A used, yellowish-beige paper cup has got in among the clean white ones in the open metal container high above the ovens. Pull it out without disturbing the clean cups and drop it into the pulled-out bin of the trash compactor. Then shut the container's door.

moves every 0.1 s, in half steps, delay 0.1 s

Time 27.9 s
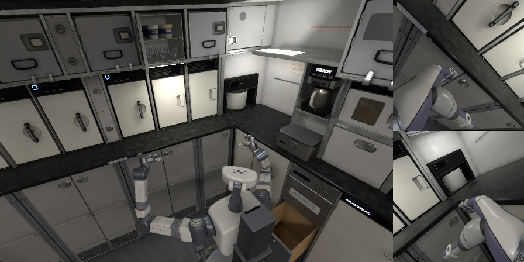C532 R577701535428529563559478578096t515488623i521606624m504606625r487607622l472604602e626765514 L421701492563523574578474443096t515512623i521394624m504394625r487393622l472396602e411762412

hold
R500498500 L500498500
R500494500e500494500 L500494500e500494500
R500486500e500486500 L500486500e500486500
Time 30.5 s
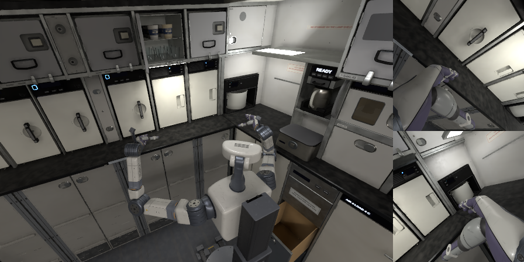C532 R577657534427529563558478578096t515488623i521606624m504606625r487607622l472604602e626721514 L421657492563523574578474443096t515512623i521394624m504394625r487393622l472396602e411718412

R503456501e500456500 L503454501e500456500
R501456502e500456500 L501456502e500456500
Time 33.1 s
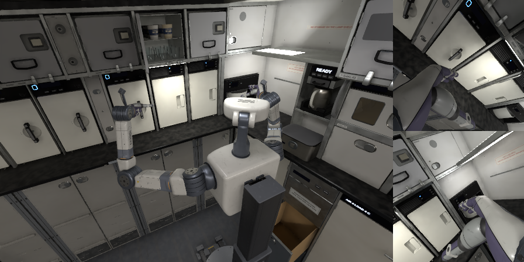C532 R577604535428529563559478578096t515488623i521606624m504606625r487607622l472604602e626668514 L421604492563523574578474443096t515512623i521394624m504394625r487393622l472396602e411665412

R500488500 L500488500e500486500
hold
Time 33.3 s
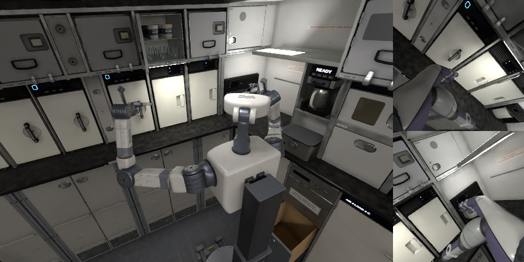C532 R577602535428529563559478578096t515488623i521606624m504606625r487607622l472604602e626666514 L421602492563523574578474443096t515512623i521394624m504394625r487393622l472396602e411663412

hold
hold
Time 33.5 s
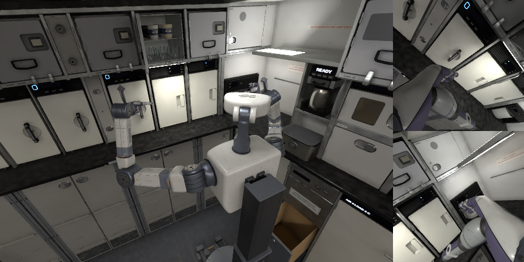C532 R577601534428529563559478578096t515488623i521606624m504606625r487607622l472604602e626666514 L421601492563523574578474443096t515512623i521394624m504394625r487393622l472396602e411662412

hold
hold
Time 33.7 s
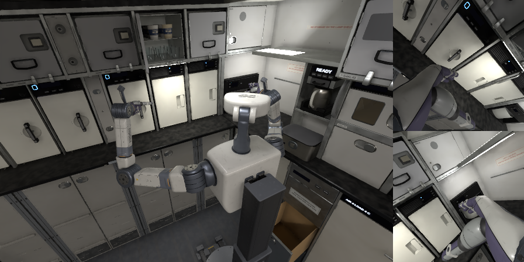C532 R577601535428529563559478578096t515488623i521606624m504606625r487607622l472604602e626666514 L421601492563523574578474443096t515512623i521394624m504394625r487393622l472396602e411662412

B500500501
B502500506
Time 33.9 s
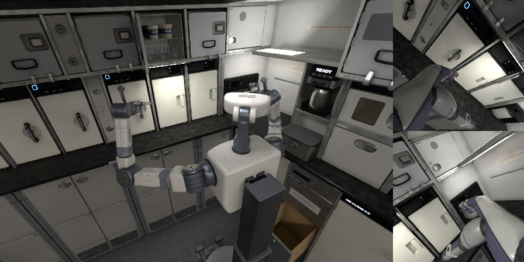C532 R577601535428529563558478578096t515488623i521606624m504606625r487607622l472604602e626666514 L421601492563523574578474443096t515512623i521394624m504394625r487393622l472396602e411662412

B504500514
B507500524
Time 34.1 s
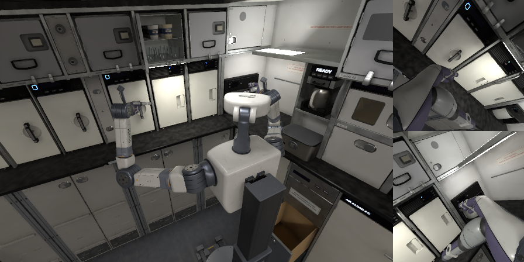C532 R575601535427529562558478579096t515488623i521606624m504606625r487607622l472604602e626666514 L420601491562523575578474444096t515512623i521394624m504394625r487393622l472396602e411662411

B510500534
B514499544
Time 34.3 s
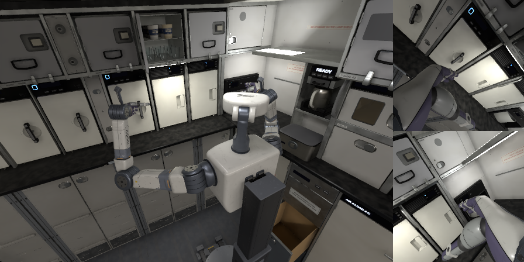C532 R570601537424529559555478581096t515488623i521606624m504606625r487607622l472604602e621665518 L416601487559523578580474447096t515512623i521394624m504394625r487393622l472396602e410662408

B516498553
B519498560
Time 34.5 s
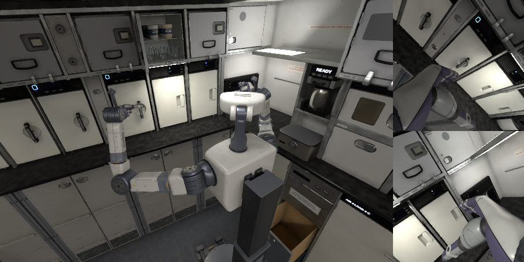C532 R558601541421529554549478584096t515488623i521606624m504606625r487607622l472604602e613665525 L409601480553523581584474452096t515512623i521394624m504394625r487393622l472396602e408662402

B521497566
B522495571
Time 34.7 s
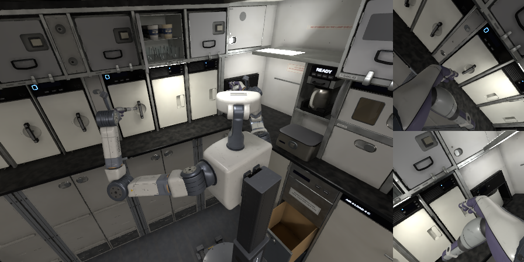C532 R544601546416529546541478588096t515488623i521606624m504606625r487607622l472604602e600665533 L400601471546523586588474460096t515512623i521394624m504394625r487393622l472396602e407662393

B524494577
B525492580
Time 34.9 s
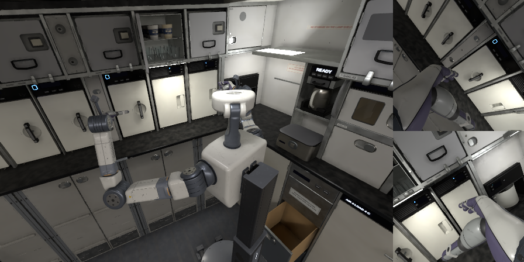C532 R527601549412529537531478592096t515488623i521606624m504606625r487607622l472604602e585665543 L392601460536523590592474470096t515512623i521394624m504394625r487393622l472396602e407662383

B525490582
B525489584
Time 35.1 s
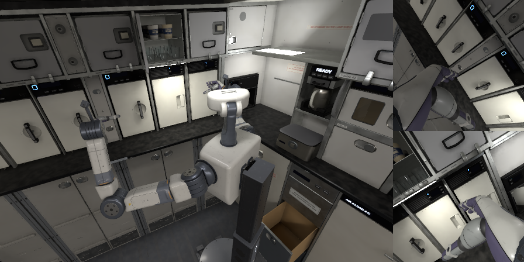C532 R508601551408529526520478595096t515488623i521606624m504606625r487607622l472604602e566665551 L385601446525523594595474481096t515512623i521394624m504394625r487393622l472396602e409662372

B525487583
B524485582
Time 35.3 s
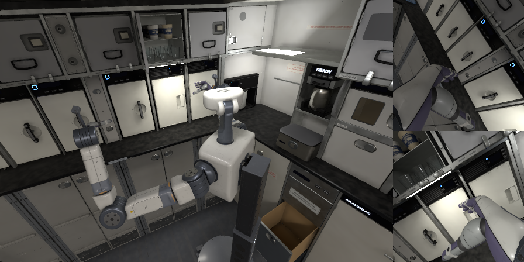C532 R489601551405529514508478597096t515488623i521606624m504606625r487607622l472604602e547665558 L380601432513523596596474493096t515512623i521394624m504394625r487393622l472396602e413662361

B521485579
B519485574
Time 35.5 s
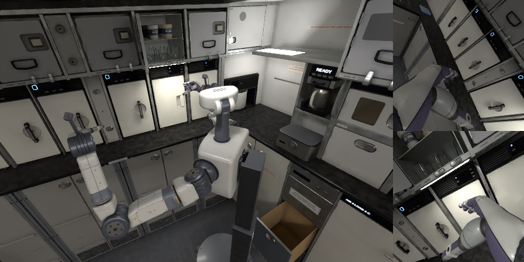C532 R471601550404529503496478597096t515488623i521606624m504606625r487607622l472604602e527665564 L377601418502523597596474505096t515512623i521394624m504394625r487393622l472396602e418662352

B517485570
B515486564
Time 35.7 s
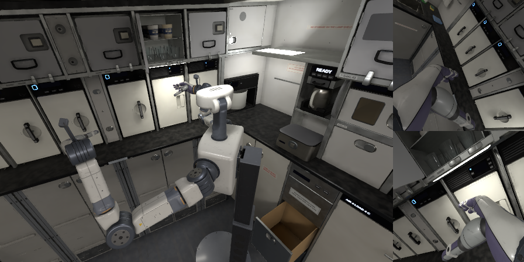C532 R456601547405529492486478596096t515488623i521606624m504606625r487607622l472604602e510665567 L377601406491523597595474515096t515512623i521394624m504394625r487393622l472396602e425662344

B512487557
B509488549
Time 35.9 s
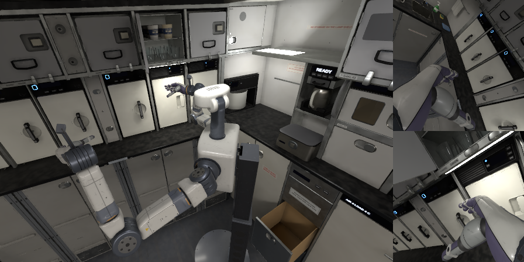C532 R444601542406529484477478595096t515488623i521606624m504606625r487607622l472604602e494665568 L378601395482523596593474524096t515512623i521394624m504394625r487393622l472396602e432662337

B507490540
B506493531
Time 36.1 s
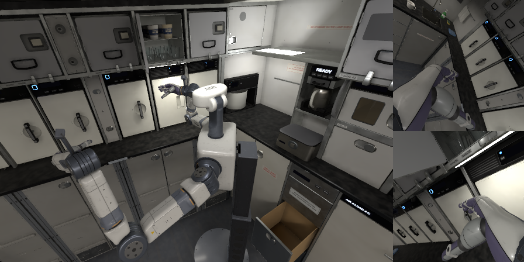C532 R435601539407529477470478593096t515488623i521606624m504606625r487607622l472604602e483665567 L380601387476523594592474530096t515512623i521394624m504394625r487393622l472396602e438662333

B504495522
B502497512
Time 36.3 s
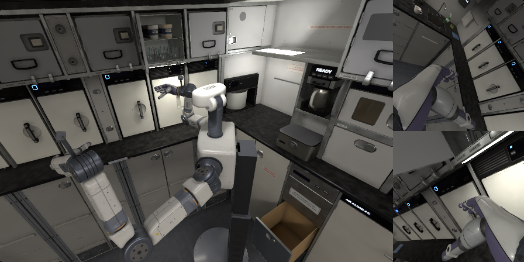C532 R430601536408529473466478592096t515488623i521606624m504606625r487607622l472604602e476665567 L382601382472523593590474534096t515512623i521394624m504394625r487393622l472396602e442662331

hold
hold
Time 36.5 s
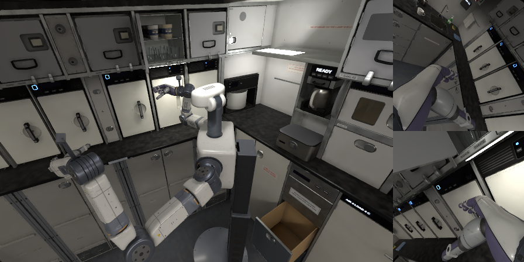C532 R428601535408529472465478591096t515488623i521606624m504606625r487607622l472604602e473665566 L382601381470523593590474535096t515512623i521394624m504394625r487393622l472396602e444662330

hold
hold
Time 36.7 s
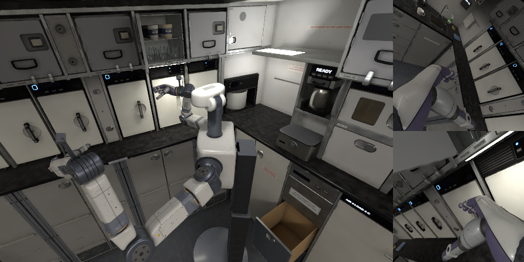C532 R429601535408529472465478591096t515488623i521606624m504606625r487607622l472604602e473665566 L382601381470523593590474535096t515512623i521394624m504394625r487393622l472396602e444662330

hold
hold
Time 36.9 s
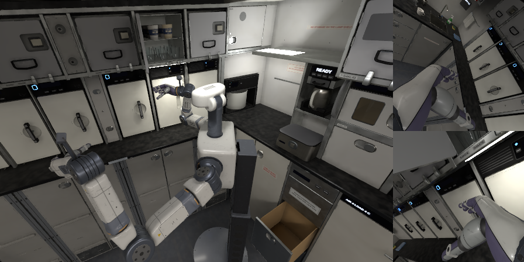C532 R429601536408529472465478591096t515488623i521606624m504606625r487607622l472604602e473665566 L382601381470523593590474535096t515512623i521394624m504394625r487393622l472396602e444662330

R497484511502502503500t500505501i500495501m500495500r500495500l500497502e517488513
R496464525503504510500e538482529
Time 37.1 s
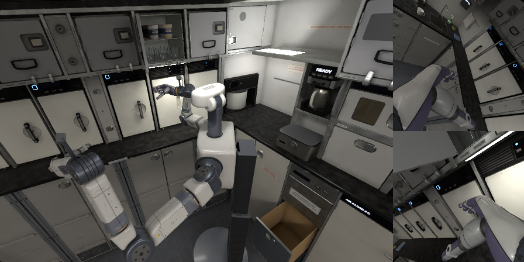C532 R429601535408529472465477591096t515488623i521605624m504606625r487606622l472604602e473665566 L382601381470523593590474535096t515512623i521394624m504394625r487393622l472396602e444662330

R497442539506508518500t500505501i500493501m500495500r500495500l500497502e558468540
R501430546508512521500t500505500i500495500m500495500r500495500l500496502e547468533
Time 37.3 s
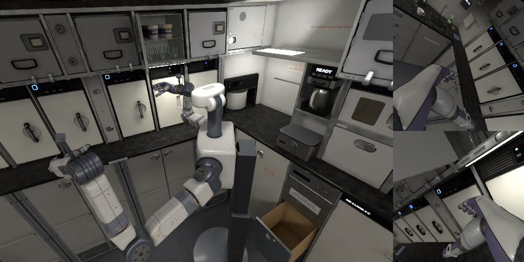C532 R428597539407525474468475591093t515493624i521600625m504602625r488602622l472602604e476663569 L382601381471523593590474535096t515512623i521394624m504394625r487393622l472396602e444662330

R510422550509516523500t500502500i500499500m500499500l500496502e527466519
R522416545508520525500t500511502i500496501m500497501r500497500e512468512
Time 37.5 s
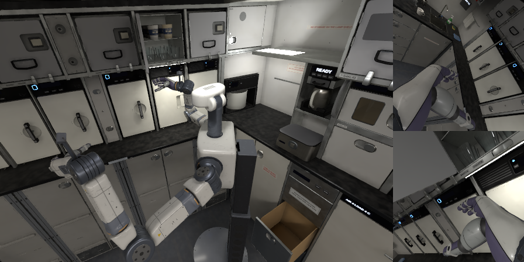C532 R428589544404519479474470592087t515496624i521597626m504599625r488599622l472599605e482660573 L382601381470523593590474535096t515512623i521394624m504394625r487393622l472396602e444662330

R532418539507524528500t500501500i500499500m500499500
R541420534507526528500t500509501i500495501m500497500
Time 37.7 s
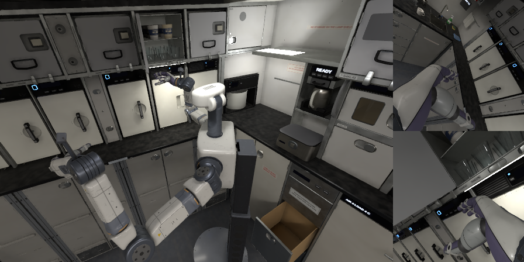C532 R431580549401511487484465592081t515500625i521595626m504598626r488597622l472598606e483656574 L382601381470523593590474535096t515512623i521394624m504394625r487393622l472396602e444662330

R544420532504528528500t500516501i500492501m500495500
R543418530503528526500t500496499i500502499m500499500
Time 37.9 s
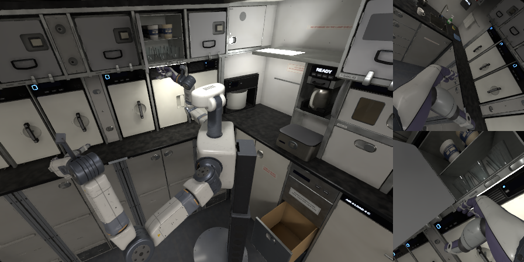C532 R435571552400501497496462592077t515503625i521593626m504597626r488597622l472597606e484653574 L382601381470523593590474535096t515512623i521394624m504394625r487393622l472396602e444662330

R538414529500530523500
R534412527499530522500
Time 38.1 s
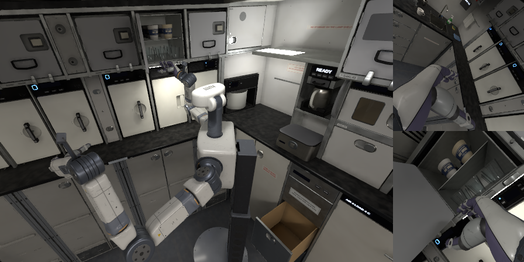C532 R440563556400493507509461592074t515505626i521593626m504595626r488597622l472597606e483648574 L382601381470523593590474535096t515512623i521394624m504394625r487393622l472396602e444662330

R532408523496532521500
R531406521493532520500
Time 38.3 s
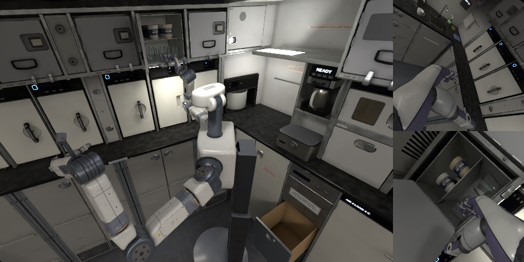C532 R443553559403486517521463591083t515498624i521596625m504596626r488597622l472597606e480642573 L382601381470523593590474535096t515512623i521394624m504394625r487393622l472396602e444662330

R534408519491532517500
R538414517488534516500
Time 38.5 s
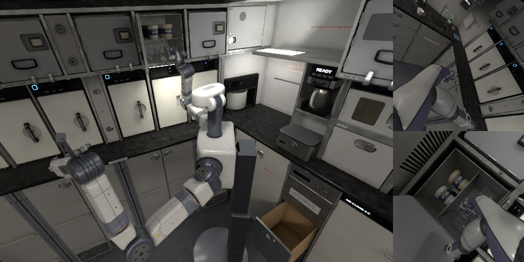C532 R446546561405481526531466589084t515497624i521596625m504596626r488597622l472597606e477634570 L382601381470523593590474535096t515512623i521394624m504394625r487393622l472396602e444662330

R540416516486534513500
R538420517484532512500
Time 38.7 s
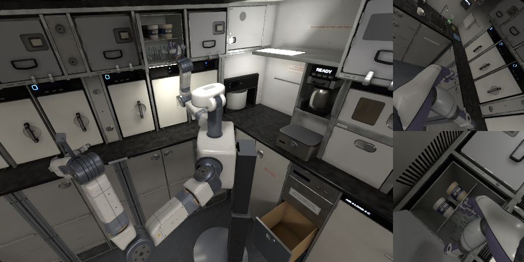C532 R451535564412477541546473585084t515497624i521596625m504596626r488597622l472597606e474626566 L382601381470523593590474535096t515512623i521394624m504394625r487393622l472396602e444662330

R539424519482532508500
R536430523481532507500
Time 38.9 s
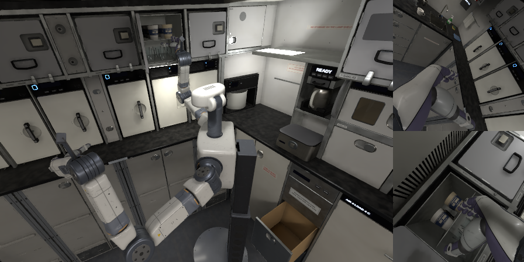C532 R455526566417477552556480581084t515497624i521596625m504596626r488597622l472597606e472618562 L382601381470523593590474535096t515512623i521394624m504394625r487393622l472396602e444662330

R534436531480532505500e512428465
R528444539480530505500
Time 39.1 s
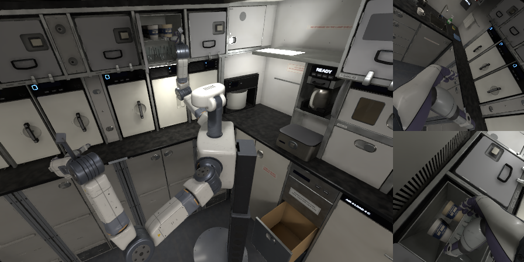C532 R459519569424480562565487575084t515497624i521596625m504596626r488597622l472597606e472609558 L382601381470523593590474535096t515512623i521394624m504394625r487393622l472396602e444662330

R519456549480526505500
R510468552483522503500
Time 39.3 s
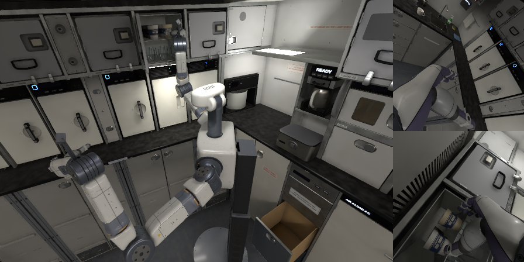C532 R462514574432484571573493568084t515497624i521596625m504596626r488597622l472597606e474602554 L382601381470523593590474535096t515512623i521394624m504394625r487393622l472396602e444662330

R504476546488518503500
R501484534492512502500
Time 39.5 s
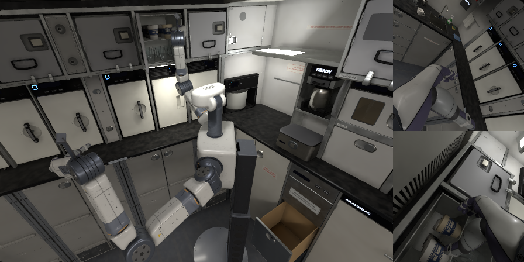C532 R463511579437488577578498563084t515497624i521596625m504596626r488597622l472597606e475598551 L382601381470523593590474535096t515512623i521394624m504394625r487393622l472396602e444662330

R501490518496506500500
hold
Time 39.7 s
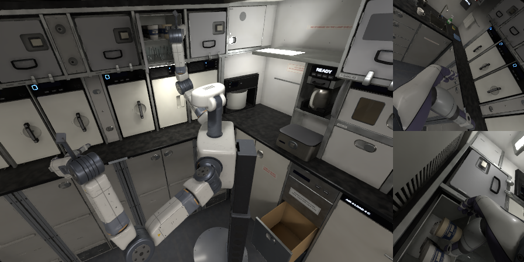C532 R463510583440489579580500560084t515497624i521596625m504596626r488597622l472597606e475596550 L382601381470523593590474535096t515512623i521394624m504394625r487393622l472396602e444662330

hold
R500500500
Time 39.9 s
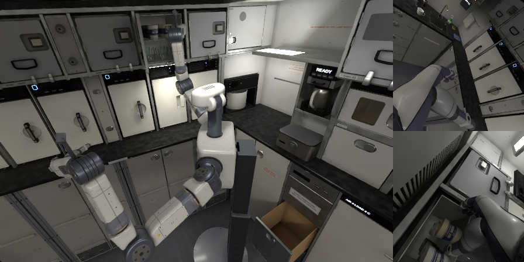C532 R463509583440490580580500560084t515497624i521596625m504596626r488597622l472597606e475595549 L382601381470523593590474535096t515512623i521394624m504394625r487393622l472396602e444662330

hold
hold
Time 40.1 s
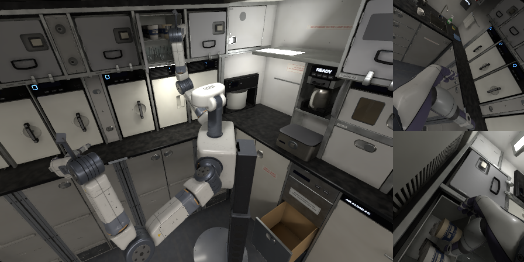C532 R463509583440490580580500560084t515497624i521596625m504596626r488597622l472597606e475596549 L382601381470523593590474535096t515512623i521394624m504394625r487393622l472396602e444662330

R489504518
R480504537
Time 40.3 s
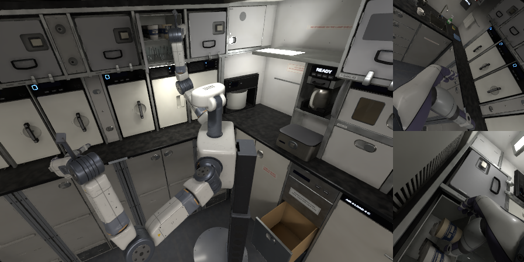C532 R463510583440490580580500560084t515497624i521596625m504596626r488597622l472597606e475596550 L382601381470523593590474535096t515512623i521394624m504394625r487393622l472396602e444662330

R470508559
R465508567498500501500e505510513
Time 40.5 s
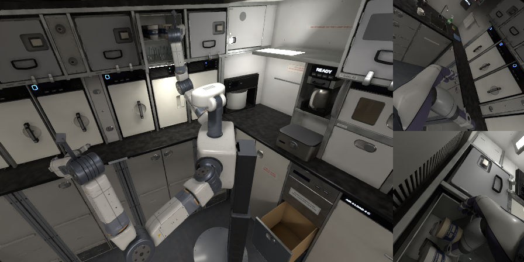C532 R461510587440490580580500560084t515497624i521596625m504596626r488597622l472597606e475597550 L382601381470523593590474535096t515512623i521394624m504394625r487393622l472396602e444662330

R465508567
R472504560501500502500
